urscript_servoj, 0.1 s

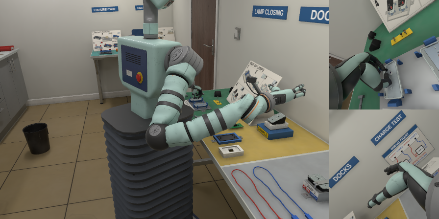R joints -44 23 60 131 124 -35 47, 229 -513 362, 86 51 5, 51 -86 5, 81, tips 13 -10 103, 18 89 104, 3 90 105. L joints 62 60 -91 88 43 -41 91, 534 291 19, 0 -1 -100, -100 -1 0, 3, tips 15 -28 90, 15 -51 91, 6 -36 62. Torso joints 309. Base. Camera -589 -999 652, 51 77 -38, 83 -56 -4
servoj([-0.7595, 0.4017, 1.0403, 2.2838, 2.1596, -0.6080, 0.8202]) # right
rq_move(0) # right
set_thumb([0.013, -0.010, 0.103]) # right
set_index([0.018, 0.089, 0.104]) # right
set_middle([0.003, 0.090, 0.105]) # right
servoj([1.0741, 1.0454, -1.5921, 1.5360, 0.7498, -0.7233, 1.5856]) # left
rq_move(245) # left
set_thumb([0.015, -0.028, 0.090]) # left
set_index([0.015, -0.051, 0.091]) # left
set_middle([0.006, -0.036, 0.062]) # left
set_torso([0.309])
set_base([0.000, 0.000, 0.0000])

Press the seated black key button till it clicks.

rq_move(255) # left
set_thumb([0.015, -0.031, 0.090]) # left
set_index([0.016, -0.048, 0.091]) # left
set_middle([0.005, -0.036, 0.062]) # left
